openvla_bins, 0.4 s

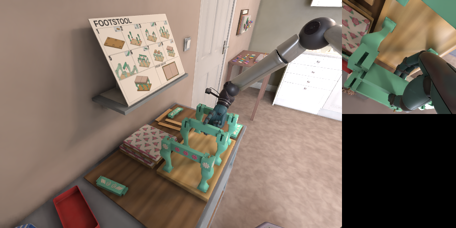R 151 58 755, -62 44 -65, 0 83 56, 33, tips 14 20 124, 23 68 125, 6 69 125, -10 43 56, -22 42 51. Base. Camera 659, 1 -84 -55

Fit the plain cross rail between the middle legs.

128 130 129 128 128 128 49 128 128 128 128 128 128 128 128 128 128 128 128 128 128 128 128 128 128
